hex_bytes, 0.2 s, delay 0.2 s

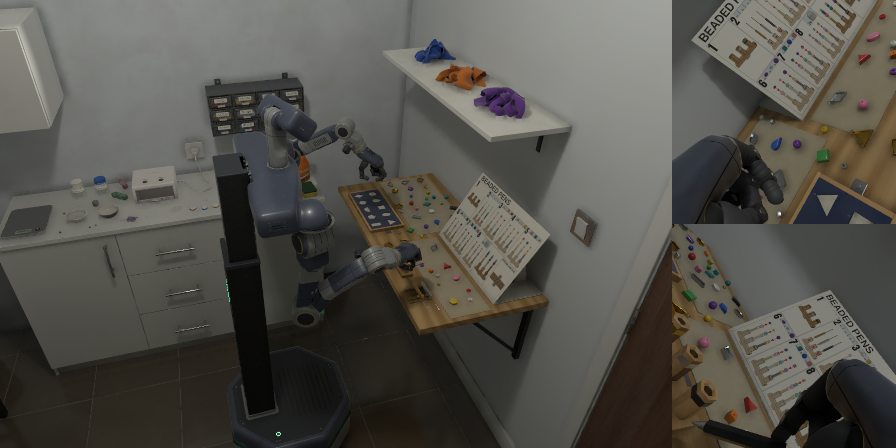R 256 1090 1332, 46 86 20, 48 -43 77, 0, tips 15 36 124, 16 57 126, 6 45 63, -10 42 56, -22 42 51. L 142 998 1741, 0 100 0, -97 0 23, 13, tips 17 -27 107, 17 -67 108, 6 -43 74, -10 -40 66, -21 -39 59. Base. Camera 2062, 0 57 82, 100 0 0

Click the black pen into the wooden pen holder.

83088C7CC800701699FFF800800800800800800800800800800800800800800800800800800800800800DE5800800800800800800800800800800800800800800800800800800
